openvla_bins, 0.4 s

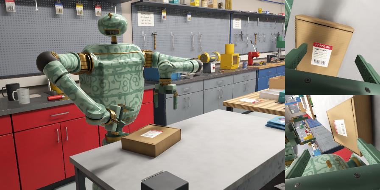R -65 123 1180, 59 23 77, -21 97 -12, 105. L 126 62 1397, 2 99 13, 82 6 -57, 107. Base. Camera 525, -4 -98 -19

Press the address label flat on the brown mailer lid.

121 119 117 133 129 125 252 155 112 145 128 128 128 249 128 128 128
